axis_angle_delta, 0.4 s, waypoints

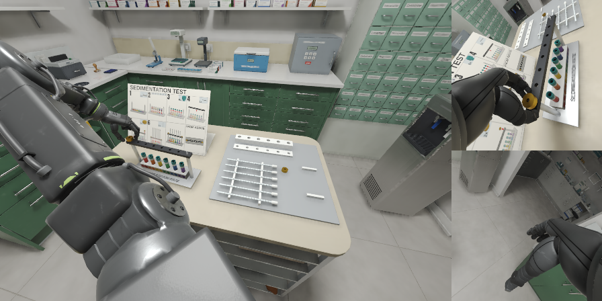R 415 -339 1117, 0 0 -100, 88 -48 1, 81, tips 13 -10 103, 18 89 104, 3 90 105, -11 90 102, -24 88 86. L 103 711 1017, 0 0 -100, -98 21 0, 31, tips 12 -19 104, 19 -64 105, 5 -61 105, -8 -34 48, -18 -34 43. Base. Head 54 41. Camera 101 70 1402, 45 61 -66, 80 -59 0

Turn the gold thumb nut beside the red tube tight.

right position: 0.0 -0.1 0.0; rotation: 0.99 0.15 0.00 0.1; middle: 0.0 0.0 0.0; ring: 0.0 0.0 0.0
left position: 0.1 0.0 0.2; rotation: 0.01 0.00 1.00 49.2; gripper: 3.1; thumb: 0.1 0.1 0.0; index: 0.1 0.1 0.0; middle: 0.0 0.0 0.0; ring: 0.0 0.0 0.3; little: 0.0 0.1 0.4
base: 0.0 0.0 0.0
